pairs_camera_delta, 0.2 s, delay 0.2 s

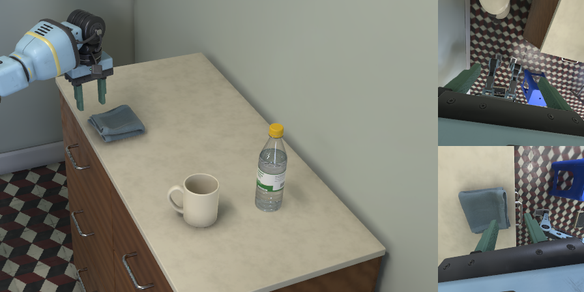R -324 -111 1848, -4 82 57, -81 30 -50, 50. L -541 -504 2091, -5 82 56, 43 53 -73, 110. Camera 1068, 5 -82 -56

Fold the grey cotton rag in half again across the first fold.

R: position x=+44 y=+33 z=+8 rotation rx=+0.4 ry=+0.1 rz=+0.0 grip=-24 | L: position x=+0 y=+0 z=+0
